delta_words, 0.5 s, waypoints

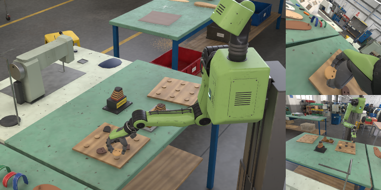R -131 1220 1614, -2 100 2, -95 -3 31, 39, tips 15 18 124, 23 73 125, 5 73 125, -10 43 56. Base. Camera 1283, 0 49 87, 100 1 0

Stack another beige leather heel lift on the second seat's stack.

R away 1 tipaway 0 close 15t502531491i498485496m501485495r500500500 B498500447
